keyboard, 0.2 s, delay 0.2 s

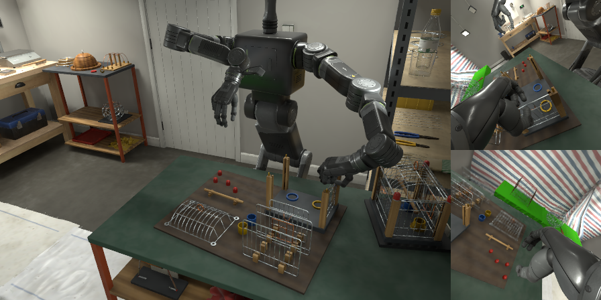R -11 483 1138, 0 100 0, -58 0 -82, 41, tips 15 19 124, 24 75 125, 6 75 125, -10 40 66, -21 39 60. L 309 608 891, -4 97 22, 86 15 -50, 5, tips 17 -33 106, 18 -61 108, 7 -44 73, -10 -40 65, -22 -40 58. Base. Camera 757, -2 47 88, 100 4 0

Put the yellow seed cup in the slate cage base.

L> a1 r29
